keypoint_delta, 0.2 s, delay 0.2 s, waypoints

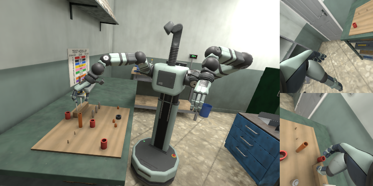R -301 317 658, 0 100 1, -84 1 -54, 37, tips 13 15 104, 20 64 105, 6 64 105, -9 34 55. L 274 213 514, 0 100 0, 50 0 86, 81, tips 13 10 103, 18 -89 104, 3 -89 105, -11 -90 102. Base. Camera 455, 4 34 94, 99 -11 0

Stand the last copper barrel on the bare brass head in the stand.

R516510450506499496495499497t500500500i500500500m500500500r500500500 L500500500 B501500500
